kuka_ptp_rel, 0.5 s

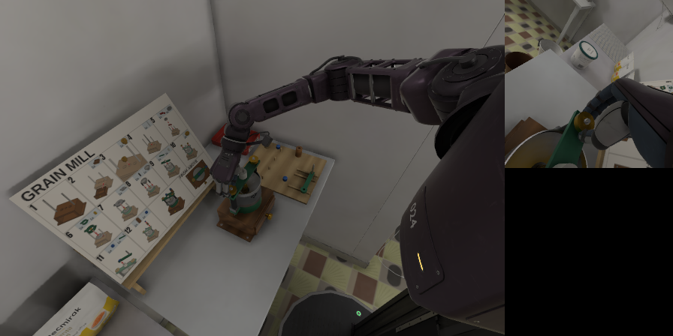R joints 48 56 -65 94 96 -55 -53, 454 -183 209, -1 0 -100, 23 97 0, 19, tips 6 23 104, 15 56 105, 3 54 105, -8 33 50, -18 33 45. Torso joints 851. Base. Camera 262 182 742, 22 -63 -74, -96 -29 -4

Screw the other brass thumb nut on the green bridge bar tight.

PTP_REL {A1 -2.30, A2 3.18, A3 -0.66, A4 7.67, A5 -15.03, A6 8.42, A7 26.63}
GRIP(2.6)
SET_thumb({thumb_x 0.5, thumb_y 0.6, thumb_z -1.2})
SET_middle({middle_x -0.3, middle_y -0.9, middle_z -0.4})
SET_ring({ring_x 0.2, ring_y 1.3, ring_z -2.4})
SET_little({little_x -0.4, little_y 1.5, little_z -2.0})
